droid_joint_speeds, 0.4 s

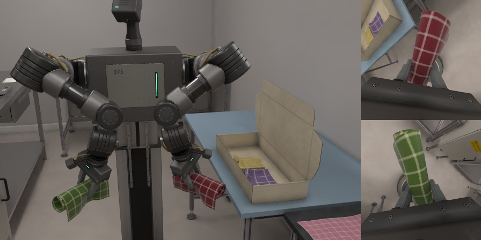R joints 108 7 -126 109 -72 25 47, 407 -182 176, -28 -33 -90, -62 -65 44, 45. L joints 108 5 -126 108 -71 26 49, 409 174 176, -28 34 -90, 65 -63 -44, 45. Torso joints 789. Base. Camera 1470 -25 776, -93 13 -34, 14 99 -1

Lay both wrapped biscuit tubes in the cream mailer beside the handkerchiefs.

[0.00, 0.00, 0.00, -0.01, 0.00, 0.00, 0.00, 0.63, 0.00, 0.00, 0.00, -0.01, 0.00, 0.00, 0.00, 0.64, 0.000, 0.073, 0.000, 0.000]
